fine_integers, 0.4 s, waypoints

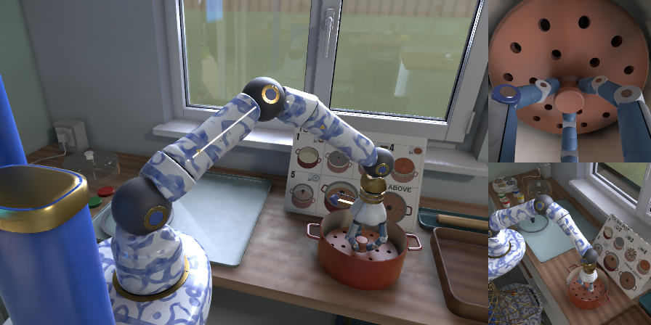R 405 -436 63, 1 0 -100, 75 -66 1, 26, tips 0 -22 145, 18 10 146, -18 10 145. Base. Camera -427 -357 702, 85 27 -45, 30 -95 1
40521,-43646,6299,28624,12926,214,2576,0,-2191,14547,1800,1021,14570,-1763,954,14500,0,0,0

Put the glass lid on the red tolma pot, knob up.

40518,-43645,6283,28539,13131,147,4204,0,-2918,14601,2566,1400,14612,-2544,1439,14632,-1,-2,0
